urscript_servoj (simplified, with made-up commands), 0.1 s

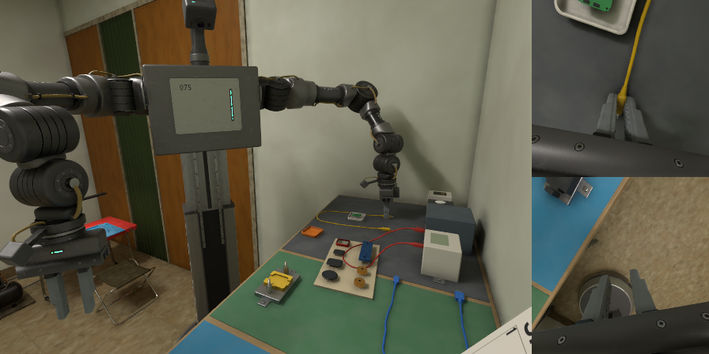R joints 89 39 -105 94 -71 -6 147, 552 -310 986, 8 0 -100, -5 -100 0, 27. L joints 57 91 -108 96 -37 -7 137, 247 652 865, 5 5 -100, -70 71 0, 11. Torso joints 865. Base. Camera 1020 -136 1284, -91 33 -23, 35 94 -4
right: servoj([1.5516, 0.6892, -1.8404, 1.6363, -1.2462, -0.1001, 2.5595])
right: rq_move(193)
left: servoj([1.0028, 1.5869, -1.8783, 1.6787, -0.6540, -0.1239, 2.3966])
left: rq_move(230)
set_torso([0.865])
set_base([0.000, 0.000, 0.0000])

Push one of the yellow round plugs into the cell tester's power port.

left: servoj([1.0062, 1.5920, -1.8739, 1.6837, -0.6614, -0.1242, 2.3960])
left: rq_move(255)
set_base([0.000, 0.000, -0.0002])
